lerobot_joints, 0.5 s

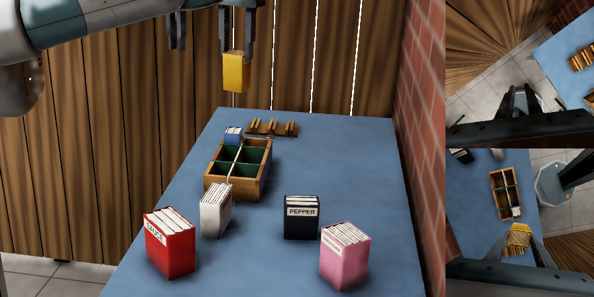R joints 103 1 -88 77 -78 95 23, 596 107 270, 0 1 -100, -81 59 0, 57. L joints -18 128 3 121 115 -58 77, 449 452 208, 0 0 -100, 72 -69 0, 26. Torso joints 724. Base. Camera 444 -1302 627, 8 91 -40, 100 -8 0
{"right_j1.pos": 103.4, "right_j2.pos": 1.0, "right_j3.pos": -87.8, "right_j4.pos": 77.2, "right_j5.pos": -77.5, "right_j6.pos": 94.9, "right_j7.pos": 23.2, "right_grip.pos": 45, "left_j1.pos": -17.6, "left_j2.pos": 127.6, "left_j3.pos": 3.2, "left_j4.pos": 121.3, "left_j5.pos": 115.3, "left_j6.pos": -58.3, "left_j7.pos": 77.5, "left_grip.pos": 20, "t1.pos": 724.2, "forward.pos": 0.0, "left.pos": 0.0, "turn_left.pos": 0.0}

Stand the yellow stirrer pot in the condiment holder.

{"right_j1.pos": 96.4, "right_j2.pos": 9.6, "right_j3.pos": -90.2, "right_j4.pos": 80.5, "right_j5.pos": -83.8, "right_j6.pos": 91.9, "right_j7.pos": -2.6, "right_grip.pos": 40, "left_j1.pos": -17.5, "left_j2.pos": 127.6, "left_j3.pos": 3.1, "left_j4.pos": 121.3, "left_j5.pos": 115.3, "left_j6.pos": -58.3, "left_j7.pos": 77.5, "left_grip.pos": 20, "t1.pos": 724.2, "forward.pos": 0.0, "left.pos": 0.0, "turn_left.pos": 0.0}
